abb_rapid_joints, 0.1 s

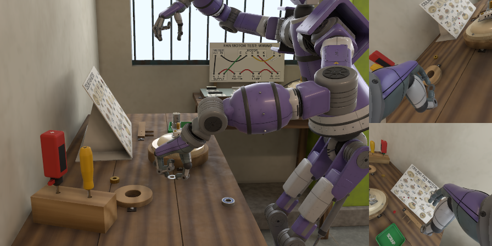R joints 119 60 -66 105 -99 85 -150, 521 -232 393, 0 0 -100, 97 26 0, 62, tips 15 8 125, 24 86 126, 6 85 125, -10 40 66. L joints 64 67 -51 79 93 -44 -30, 539 397 78, 3 -2 -100, -89 46 -4, 9, tips 17 -29 107, 18 -63 108, 6 -45 65, -10 -42 58. Torso joints 458. Base. Camera 575 1310 509, -7 -95 -29, -100 7 1
T_ROB_R: MoveAbsJ [118.5,59.5,-66.3,105.4,-98.6,84.8,-149.7], vmax, fine, tool0;
T_ROB_R: g_MoveTo 62.0;
T_ROB_R: Set_thumb [15.0,8.3,124.5];
T_ROB_R: Set_index [24.0,85.7,125.8];
T_ROB_R: Set_middle [6.4,84.9,124.8];
T_ROB_R: Set_ring [-10.0,40.4,65.6];
T_ROB_L: MoveAbsJ [63.7,66.8,-50.8,79.0,92.9,-43.7,-29.6], vmax, fine, tool0;
T_ROB_L: g_MoveTo 9.2;
T_ROB_L: Set_thumb [17.4,-29.5,106.8];
T_ROB_L: Set_index [17.8,-62.9,108.5];
T_ROB_L: Set_middle [6.3,-44.5,64.8];
T_ROB_L: Set_ring [-10.0,-42.2,57.8];
Set_torso [457.8];
Set_base [0.0,0.0,0.0];

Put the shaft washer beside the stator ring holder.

T_ROB_R: MoveAbsJ [118.6,59.5,-66.3,105.3,-98.6,84.9,-149.7], vmax, fine, tool0;
T_ROB_R: g_MoveTo 62.3;
T_ROB_R: Set_thumb [15.0,8.4,124.6];
T_ROB_R: Set_index [24.1,85.9,124.9];
T_ROB_R: Set_middle [6.4,85.1,124.9];
T_ROB_R: Set_ring [-10.0,40.6,64.9];
T_ROB_L: MoveAbsJ [63.1,61.8,-51.6,66.4,100.8,-43.7,-45.8], vmax, fine, tool0;
T_ROB_L: g_MoveTo 0.0;
T_ROB_L: Set_thumb [16.9,-32.4,104.8];
T_ROB_L: Set_index [18.8,-57.2,106.0];
T_ROB_L: Set_middle [6.4,-44.6,64.8];
T_ROB_L: Set_ring [-9.9,-42.2,57.7];
Set_base [0.0,0.1,0.0];
